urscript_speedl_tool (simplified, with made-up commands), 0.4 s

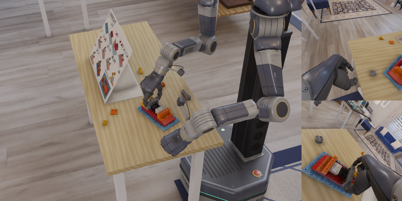R -16 1050 1204, -1 100 1, -77 -1 -63, 40, tips 14 10 124, 15 83 125, 6 45 63, -10 43 56, -22 42 51. L 59 999 905, 7 82 56, 89 -31 34, 12, tips 15 -28 124, 15 -66 125, 6 -43 74, -10 -40 66, -21 -39 60. Base. Camera 1111, -1 66 75, 100 2 0

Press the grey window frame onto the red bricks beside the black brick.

right: speedl(in_tool([-0.001, 0.000, -0.012, 0.00, 0.00, 0.00]), a=5)
right: rq_move(130)
right: set_thumb([0.000, -0.025, 0.000])
right: set_index([0.000, 0.025, 0.000])
right: set_middle([0.000, 0.000, 0.000])
right: set_ring([0.000, 0.000, 0.000])
right: set_little([0.000, 0.000, 0.000])
left: speedl(in_tool([0.000, 0.000, 0.000, 0.00, 0.00, 0.00]), a=5)
left: rq_move(223)
left: set_thumb([0.000, 0.000, 0.000])
left: set_index([0.000, 0.000, 0.000])
left: set_middle([0.000, 0.000, 0.000])
left: set_ring([0.000, 0.000, 0.000])
left: set_little([0.000, 0.000, 0.000])
set_base([0.000, 0.000, 0.000])
